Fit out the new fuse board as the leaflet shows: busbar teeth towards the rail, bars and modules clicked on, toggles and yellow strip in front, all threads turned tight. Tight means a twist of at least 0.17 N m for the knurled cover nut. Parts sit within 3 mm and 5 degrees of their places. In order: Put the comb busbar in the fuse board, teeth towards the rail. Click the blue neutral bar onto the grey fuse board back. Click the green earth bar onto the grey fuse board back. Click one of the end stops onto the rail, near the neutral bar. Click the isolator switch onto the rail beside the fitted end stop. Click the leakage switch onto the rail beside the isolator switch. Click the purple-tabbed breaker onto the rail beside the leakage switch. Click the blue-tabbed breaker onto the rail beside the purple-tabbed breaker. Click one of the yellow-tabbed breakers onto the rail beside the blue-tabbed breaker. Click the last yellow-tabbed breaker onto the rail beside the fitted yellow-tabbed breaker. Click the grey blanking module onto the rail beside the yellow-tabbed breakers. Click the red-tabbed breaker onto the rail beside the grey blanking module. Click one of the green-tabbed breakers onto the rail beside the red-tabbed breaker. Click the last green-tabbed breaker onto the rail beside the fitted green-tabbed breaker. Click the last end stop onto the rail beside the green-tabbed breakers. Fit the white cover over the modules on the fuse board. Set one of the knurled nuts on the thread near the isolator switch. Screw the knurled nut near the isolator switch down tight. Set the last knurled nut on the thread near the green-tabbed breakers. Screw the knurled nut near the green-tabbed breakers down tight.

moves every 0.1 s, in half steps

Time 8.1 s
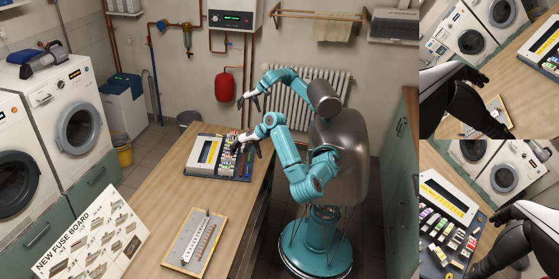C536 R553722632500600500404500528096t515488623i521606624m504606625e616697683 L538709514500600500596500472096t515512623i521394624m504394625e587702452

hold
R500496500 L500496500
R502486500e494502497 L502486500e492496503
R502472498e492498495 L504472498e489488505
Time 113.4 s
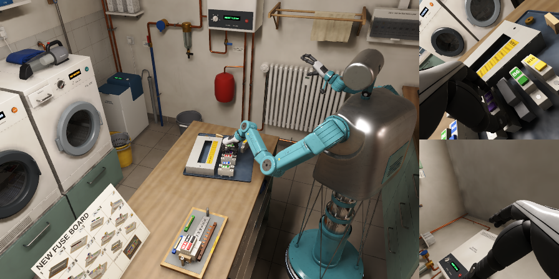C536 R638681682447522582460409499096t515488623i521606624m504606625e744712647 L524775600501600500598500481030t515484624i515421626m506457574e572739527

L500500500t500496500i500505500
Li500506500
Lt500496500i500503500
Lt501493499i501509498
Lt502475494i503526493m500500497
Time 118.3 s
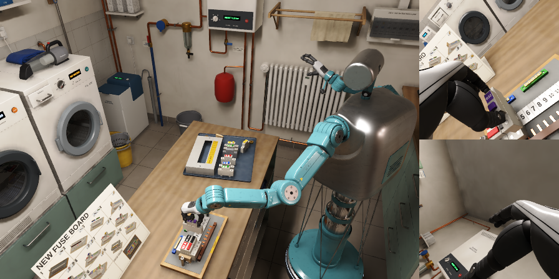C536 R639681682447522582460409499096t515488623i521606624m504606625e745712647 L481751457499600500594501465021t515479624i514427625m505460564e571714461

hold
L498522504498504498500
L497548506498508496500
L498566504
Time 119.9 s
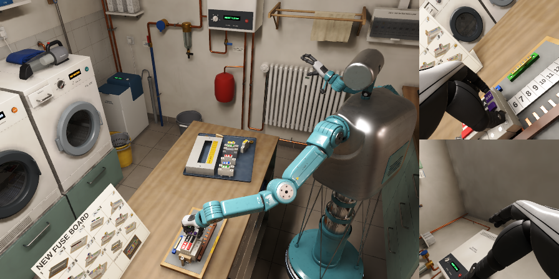C536 R639681682447522582460409499096t515488623i521606624m504606625e744712647 L480770457501600500592499461021t515479624i514427625m505460564e568717465

L500514500
L500518500
L500522500
L502522500
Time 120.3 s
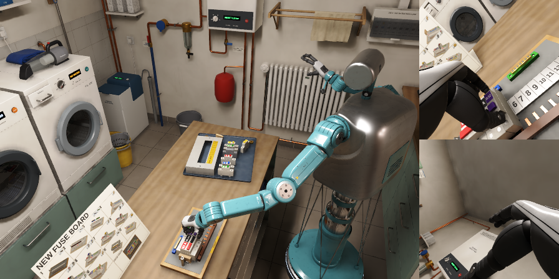C536 R639681682447522582460408499096t515488623i521606624m504606625e744712647 L480771457501600500592499461021t515480624i514427625m505460564e567717466

L502522498
L502524498
hold
hold
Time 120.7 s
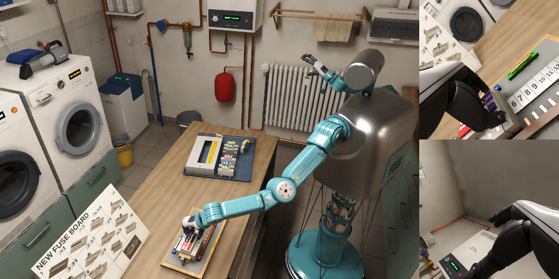C536 R639681682447522582460408499096t515488623i521606624m504606625e744712647 L480772457501600500592500461021t516480624i514427625m505460564e567717467

L502510500
L502502500
hold
L500502500
hold
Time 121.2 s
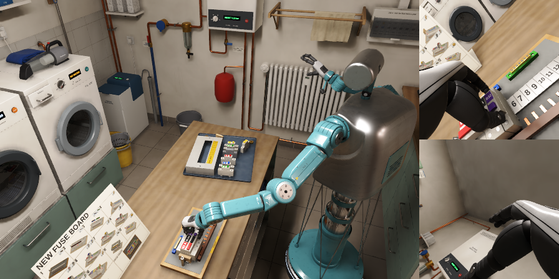C536 R639681682447522582460409499096t515488623i521606624m504606625e744712647 L480772457501600500592499461021t516480624i514427625m505460564e568717466

hold
Lt503467489i506533488
L500500500t501488498i502512498
L502498500t499500500i498500500
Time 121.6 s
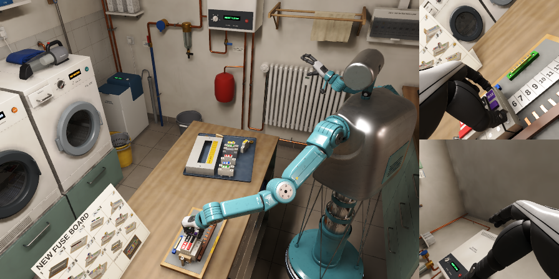C536 R639681682447522582460409499096t515488623i521606624m504606625e744712647 L480771457501600500592499462022t519480624i521427626m505460564e568717466

L502494500500500500500t497501500i494499500
L500468500t498501500i497499500
L502440504t500502499i499499499
L509432527500498500500t499506499i499495499m500500502
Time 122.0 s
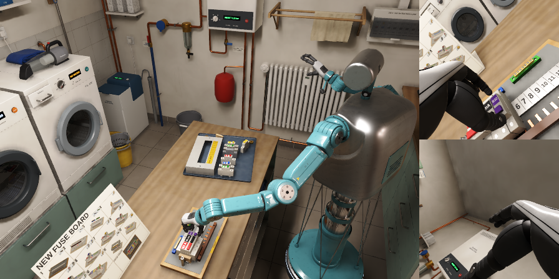C536 R638681682447522582460409499096t515488623i521606624m504606625e744712647 L480765457501600500592499462025t516482624i514425626m505460564e569717464

L518442554t500508500i500492500m501499505
L527464583502496500500t500506500i501495500m501498507
L533482604502496500500t500502501m501498507
L536494613500496500500m500498505
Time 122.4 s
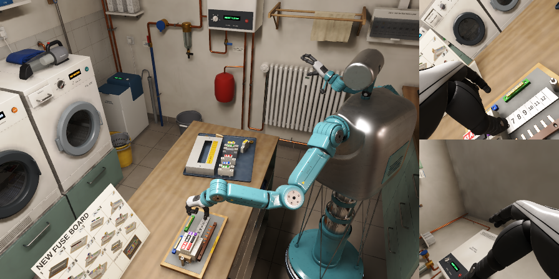C536 R639681682447522582460409499096t515488623i521606624m504606625e744712647 L485756473500600500594500465036t515489624i515418625m506458571e576723462

L536498615500496500500e521528506
L536500615502494498500m500499502
L536500615
L536500617502496500500
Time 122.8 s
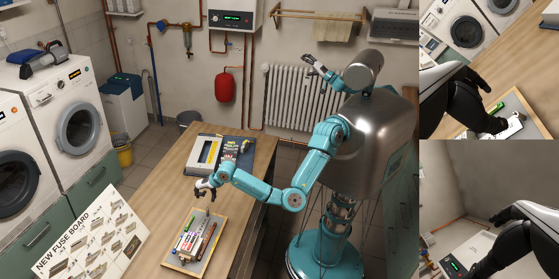C536 R639681682447522582460409499096t515488623i521606624m504606625e744712647 L493756498501600500595499468036t515489625i515418625m506457574e579729465

L536502615502494500500
L538504615502494500500
L536504615502494500500
L536504615
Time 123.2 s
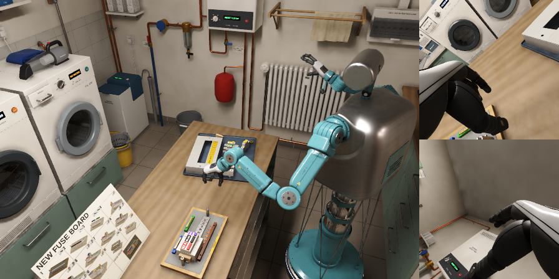C536 R639681682447522582460409499096t515488623i521606624m504606625e744712647 L501756523500600500596500473036t515489625i515418625m506457574e577733472

L536506613500496498500
L536508613500494500500
L536508615502494500500
L536508615502496500500
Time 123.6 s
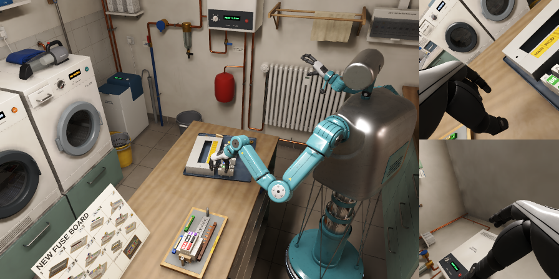C536 R639681682447522582460409499096t515488623i521606624m504606625e744712647 L509758547500600500597500477036t515489625i515418625m506457574e572737485

L536508611500496500500
L533510604500496500500
L530510596502496500500
L524508577502496500500
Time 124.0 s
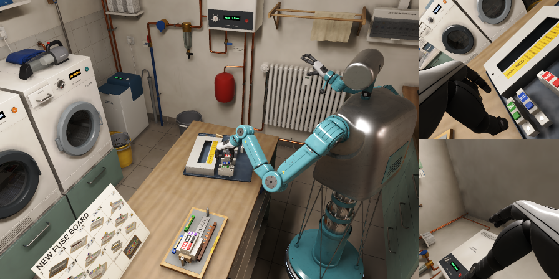C536 R639681682447522582460409499096t515488623i521606624m504606625e744712647 L517760570500600500598500480036t515489625i515418625m506457574e570740504

L518506554
L511504529
L505502509500500500500
L500500500
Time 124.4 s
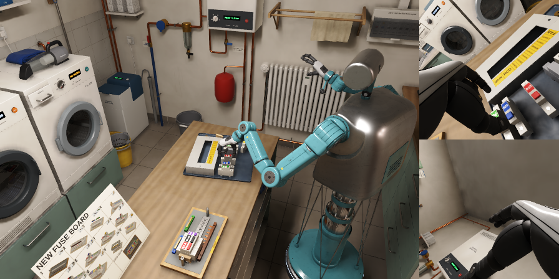C536 R638681682447522582460409499096t515488623i521606624m504606625e744712647 L519761577500600500598500481036t515489625i515418625m506457574e571741510

hold
L500506500i500499501
L500536498
L502568498i500499500
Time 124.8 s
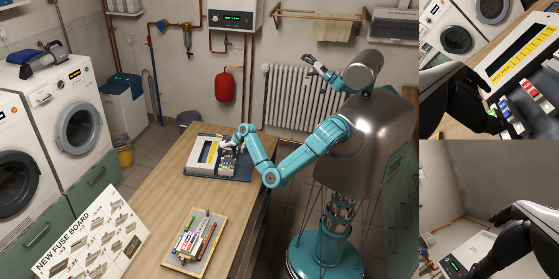C536 R639681682447522582460409499096t515488623i521606624m504606625e744712647 L519766577500600500598500481037t515489625i515417626m506457574e572742510

L502572498
L502556500500500500500
L502530500
hold
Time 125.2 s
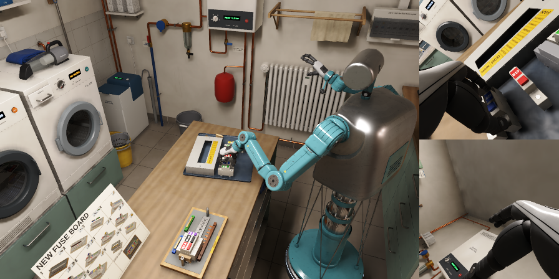C536 R639681682447522582460409499096t515488623i521606624m504606625e744712647 L520776577500600500598500481037t515489625i515417625m506457574e576745508

hold
hold
L498500500t500495500i500505500
L498500502
L498498502500498500500i500505500
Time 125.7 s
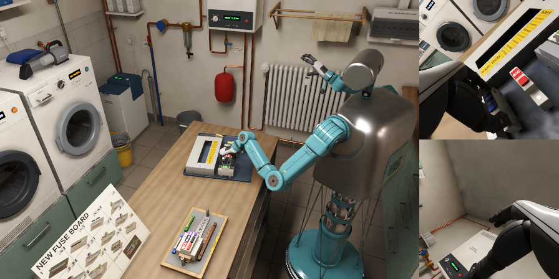C536 R639681682447522582460409499096t515488623i521606624m504606625e744712647 L519776577500600500598500481031t515485625i515421625m506457574e576744508

Lt500496500i500505500
Lt500496500i500505500
Li500505500
Lt500501500i500501500
Lt501484497i502516497m500500498
Lt503467490i504531490m500500497
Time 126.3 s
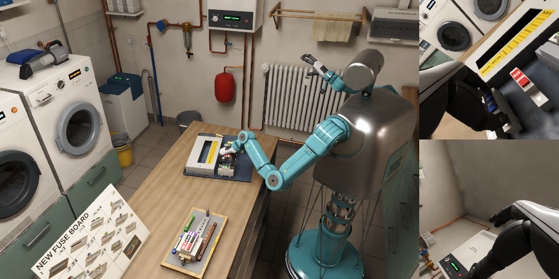C536 R638681682447522582460409499096t515488623i521606624m504606625e744712647 L519775577500600500598500482025t515482624i516427625m506457573e576744509

Lt504455482i506542481m500500497
Lm499504493
Lm499503492
Lt505458483i506542481
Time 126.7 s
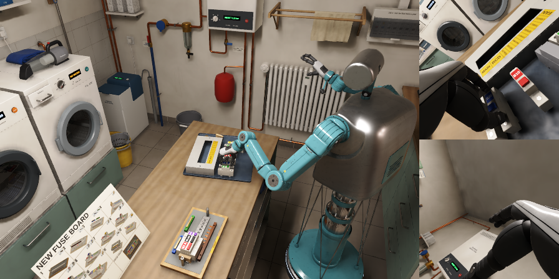C536 R639681682447522582460409499096t515488623i521606624m504606625e744712647 L519775577500600500598500482021t515480624i516427625m506460566e576744509

hold
hold
hold
hold
hold
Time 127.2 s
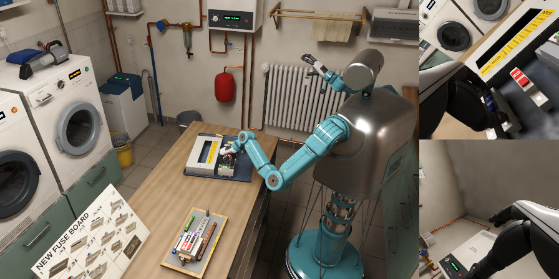C536 R639681682447522582460409499096t515488623i521606624m504606625e744712647 L519775577500600500598500482021t515480624i515427625m505460564e576744509

hold
hold
L500472500
L500440500
L500414500
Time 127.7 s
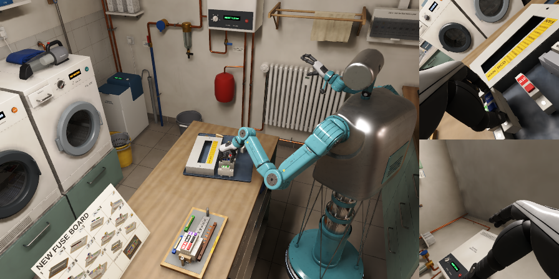C536 R638681682447522582460409499096t515488623i521606624m504606625e744712647 L519767577500600500598500482021t515480624i515427625m505460564e574743509

L498404498
L484414480498502500500e464470500
L465434456498504500500
L447458430500504498500
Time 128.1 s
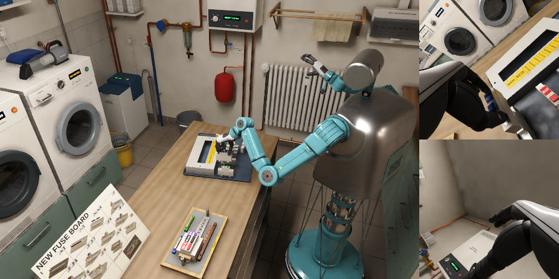C536 R638681682447522582460409499096t515488623i521606624m504606625e744712647 L514751571500600500598500480021t516480624i515427625m505460564e567738509

L437478413500504498500
L432490404500504500500
L434492400500504500500
L439494397500504500500
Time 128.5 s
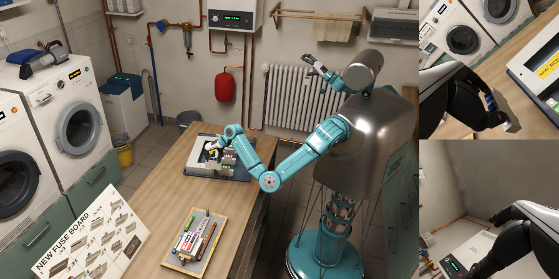C536 R638681682447522582460409499096t515488623i521606624m504606625e745712647 L500748550501600500597499477021t516480624i515427625m505460564e565733495

L443494395500504502500
L449496394500504502500
L453496392500504502500
L458498391498504500500
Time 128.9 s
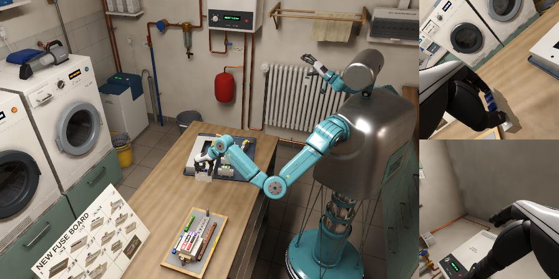C536 R638681682447522582460409499096t515488623i521606624m504606625e745712647 L489748527500600500596500474021t516480624i515427625m505460564e566729482

L462498387498504500500
L468500386500506500500
L474502385500506500500
L479502383498504502500
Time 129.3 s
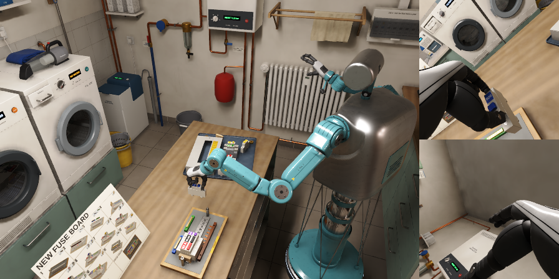C536 R638681682447522582460409499096t515488623i521606624m504606625e745712647 L482748502500600500595500470021t516480624i515427625m505460564e568725473

L485502384498504502500
L491504382498504500500
L495504383498504500500
L500506391500504500500
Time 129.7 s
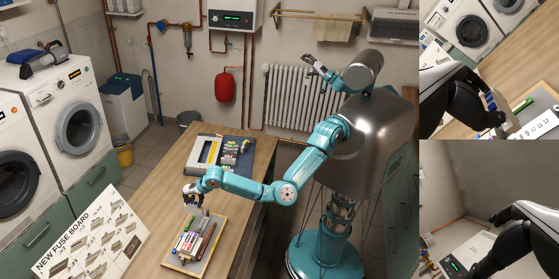C536 R638681682447522582460409499096t515488623i521606624m504606625e745712647 L480749477500600500594500466021t516480624i515427625m505460564e570722467

L505506402500504500500
L506504422498504500500
L506502442
L505502468
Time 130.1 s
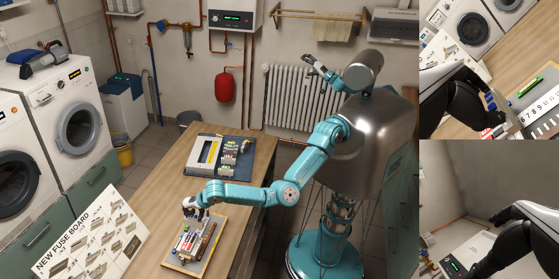C536 R638681682447522582460409499096t515488623i521606624m504606625e745712647 L481750462500600500593500464021t516480624i515427625m505460564e571718464

hold
hold
hold
L502524504500502500500
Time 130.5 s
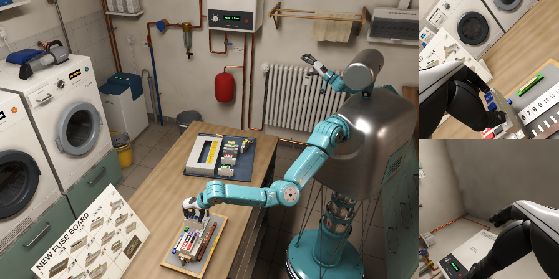C536 R638681682447522582460409499096t515488623i521606624m504606625e744712647 L482750461500600500593500464021t516480624i515427625m505460564e571718463

L502550504502504498500
L502570504502504498500
L500574502
L500560500
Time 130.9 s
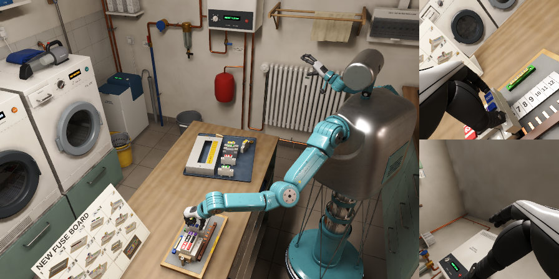C536 R638681682447522582460409499096t515488623i521606624m504606625e744712647 L482765462501600501593499462021t516480624i515427625m505460564e571722466

L500540500
L500520500
hold
hold
L500500496
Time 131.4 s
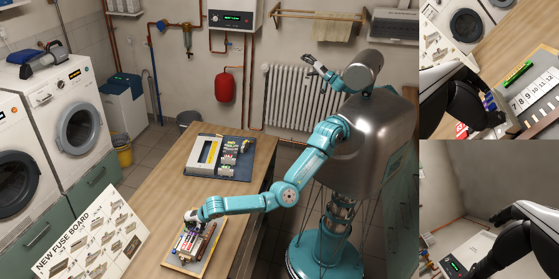C536 R638681682447522582460409499096t515488623i521606624m504606625e744712647 L482769462501600501593499462021t516480624i515427625m505460564e571723467

L499502494502498500500
L498506496
L500510498
L500514500
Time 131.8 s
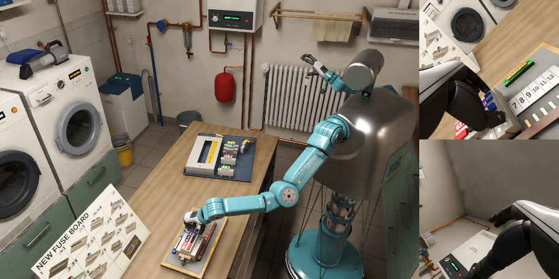C536 R639681682447522582460409499096t515488623i521606624m504606625e744712647 L482770461501600502593500463021t516480624i515427625m505460564e571723467

L500516500
L500520500500500500500
L500522500
L502522500
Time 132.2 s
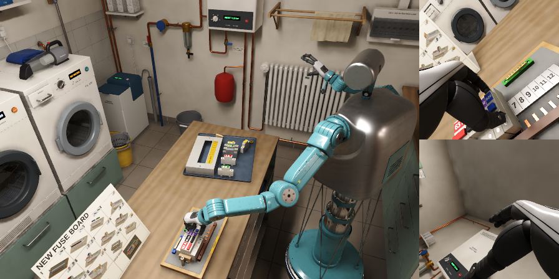C536 R639681682447522582460408499096t515488623i521606624m504606625e744712647 L481771461500600502593501463022t515480624i515428625m505460564e571723468

L502524500
hold
L500516500
L502508498
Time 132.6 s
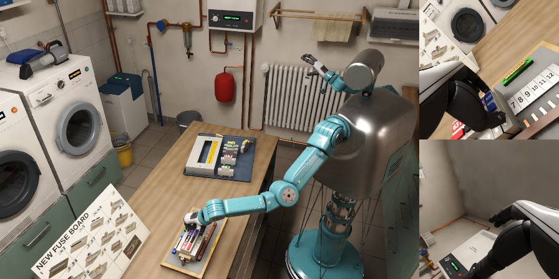C536 R639681682447522582460409499096t515488623i521606624m504606625e744712647 L481771461500600502593501463022t516480624i515428625m505460564e571723468

L502502498
L500500498
hold
hold
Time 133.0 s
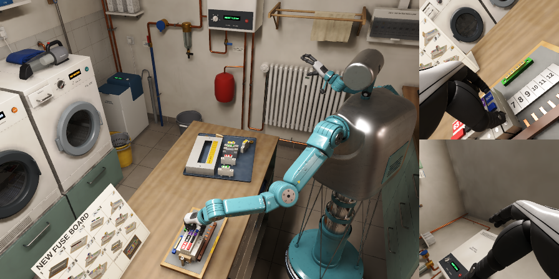C536 R639681682447522582460409499096t515488623i521606624m504606625e744712647 L481771461500600502593500463021t516480624i515427625m505460564e571723468

hold
Lt502477494i503523494
L502498500t499500500i500501500
Lt500501500i500499500
L500492498t500502500i500499500
L500466498t500502500i500499500
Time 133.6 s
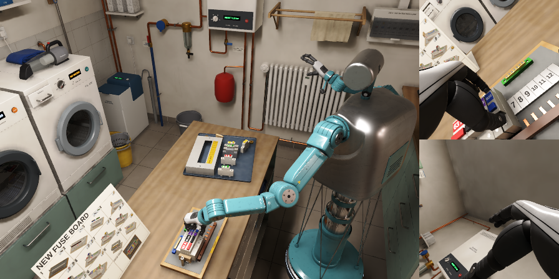C536 R638681682447522582460409499096t515488623i521606624m504606625e744712647 L482771461501600502593500463025t516482624i514424625m505460564e571724467

L502440504500502500500t500503500i500499500
L513432530500512500500t500508500i500493500m500499504
L524442559500522500500t500507500i501494500m501498507
L535464588500528500500t500504500i501496500m501498507
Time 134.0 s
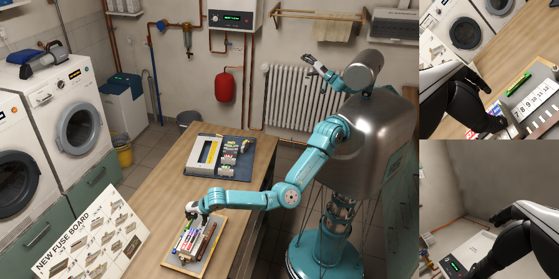C536 R639681682447522582460409499096t515488623i521606624m504606625e744712647 L484758467500600501589500455034t515488624i515419625m506459567e573723465

L544484609500530498500m501499505
L549496620500532498500t500499500m500499504
L549500622502536500500m500499503
L549502622502538500500
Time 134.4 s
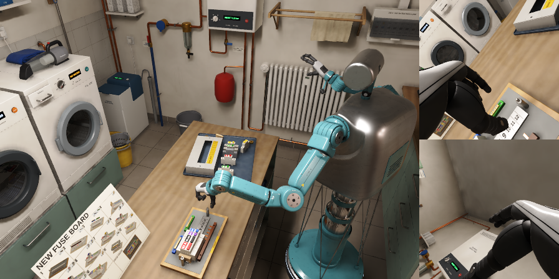C536 R639681682447522582460409499096t515488623i521606624m504606625e744712648 L494755491500600500577500436036t515489624i515418625m506457573e578730467

L549502622502538498500
L549500622502538498500
L549500624502538498500
L549502624502538498500
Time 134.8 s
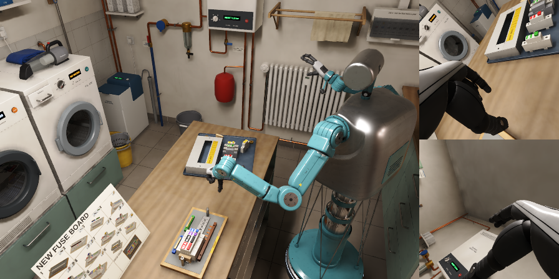C536 R639681682447522582460409499096t515488623i521606624m504606625e744712648 L505755517500600500556500417036t515488624i515418625m506457574e577733471

L549502622502538500500
L549502622502538500500
L549504622502536500500
L549504622502536500500
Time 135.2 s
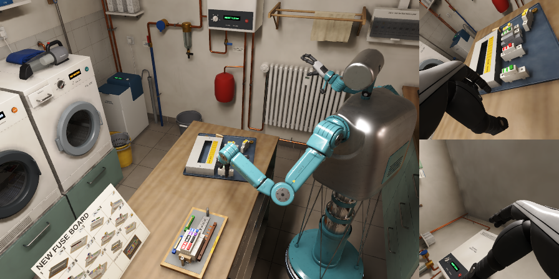C536 R639681682447522582460409499096t515488623i521606624m504606625e744712648 L515756543500600500532500405036t515488624i515418625m506457574e572734479

L549504622502538498500
L547504622502538498500e470506575
L547506622502536500500e475508584
L549506622502536500500e480506590
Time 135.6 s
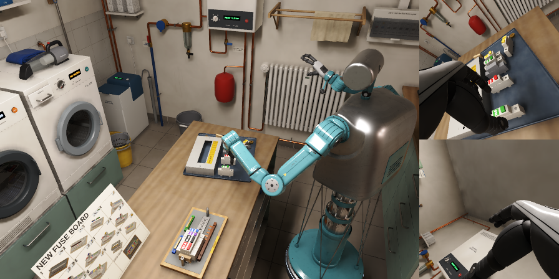C536 R638681682447522582459409499096t515488623i521606624m504606625e744712648 L526757568500600500505500400036t515488624i515418625m506457574e566735494

L549506620502538500500
L547506620500538500500
L547506620500536500500
L549506620502536500500
